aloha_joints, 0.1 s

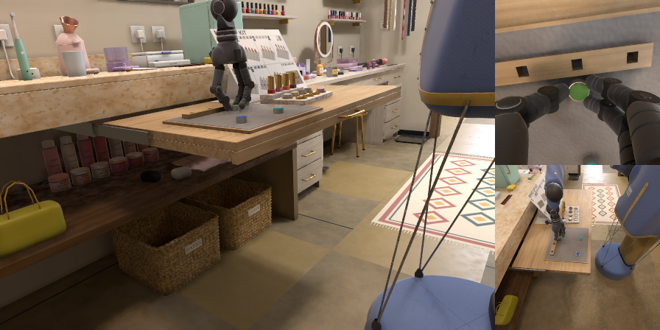R joints 114 11 -117 107 -63 17 -62, 678 65 848, -1 -2 -100, -41 -91 3, 20, tips 0 -22 176, 15 20 178, -15 19 178. Torso joints 567. Base. Camera 164 985 987, 44 -84 -31, -89 -44 -7
[1.996, 0.192, -2.047, 1.870, -1.105, 0.297, -1.077, 0.13, 0.000, -0.022, 0.176, 0.015, 0.020, 0.178, -0.015, 0.019, 0.178, 0.567, 0.000, 0.000, 0.000]

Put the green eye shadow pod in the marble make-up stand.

[2.028, 0.198, -2.035, 1.875, -1.116, 0.329, -1.077, 0.03, 0.000, -0.014, 0.172, 0.015, 0.013, 0.176, -0.015, 0.013, 0.175, 0.567, 0.000, 0.000, 0.000]
